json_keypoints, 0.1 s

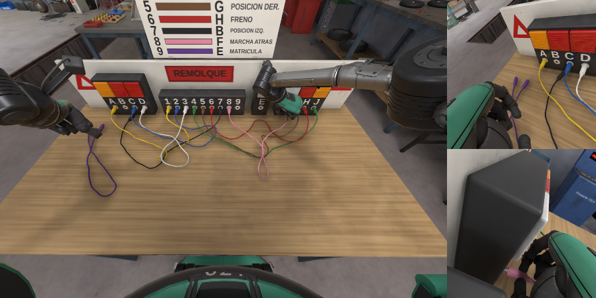R 627 -250 32, 21 -13 -97, -6 -99 12, 1, tips 18 34 106, 19 56 108, 6 45 62, -10 43 56, -22 42 50. L 435 351 139, 19 -16 -97, -64 -77 0, 13, tips 17 -27 106, 18 -67 108, 6 -44 74, -10 -41 66, -22 -39 59. Base. Head 0 46. Camera 128 0 452, 61 0 -79, 0 -100 0
{"right": {"points": [601.4, -234.8, 147.9, 627.3, -239.9, 30.4, 626.1, -261.0, 32.9], "thumb": [17.8, 34.4, 106.0], "index": [19.5, 56.0, 108.0], "middle": [6.4, 45.5, 62.5], "ring": [-9.7, 43.0, 55.8], "little": [-22.2, 42.0, 50.2]}, "left": {"points": [411.9, 369.6, 255.2, 424.2, 337.9, 138.9, 445.4, 363.6, 138.9], "thumb": [17.3, -27.1, 106.4], "index": [17.7, -67.1, 107.9], "middle": [6.3, -43.8, 74.3], "ring": [-10.1, -40.7, 65.8], "little": [-21.6, -39.0, 59.5]}, "base": [0.0, 0.0, 0.000], "head": [0.000, 0.799]}

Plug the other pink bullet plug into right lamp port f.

{"right": {"points": [608.3, -234.8, 147.5, 634.5, -240.5, 30.1, 633.3, -260.3, 32.5], "thumb": [19.0, 44.0, 101.7], "index": [19.9, 46.8, 102.6], "middle": [6.4, 45.5, 62.6], "ring": [-10.0, 43.5, 55.4], "little": [-21.9, 42.0, 50.1]}, "left": {"points": [412.2, 369.7, 255.1, 424.5, 337.9, 138.9, 445.7, 363.7, 138.9], "thumb": [17.3, -27.0, 106.4], "index": [17.8, -67.5, 108.5], "middle": [6.3, -43.8, 74.4], "ring": [-10.1, -40.8, 65.4], "little": [-21.4, -39.0, 59.5]}}
